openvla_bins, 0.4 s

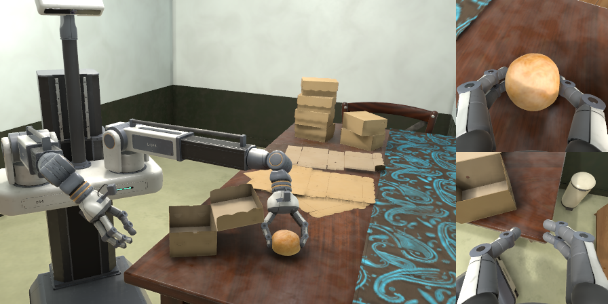R -265 220 1105, 69 71 16, -10 31 -95, 35, tips 0 -27 145, 12 26 147, -12 26 146. L 165 258 1200, 2 92 -40, -100 2 -1, 71, tips 0 45 145, 12 -43 147, -12 -43 146. Camera 652, 3 -95 -32

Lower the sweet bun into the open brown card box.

128 128 128 128 128 128 73 128 128 128 128 128 128 128 128 128 152 64 118 133 84 117 139 128 128 128 128 128 128 128 128 129
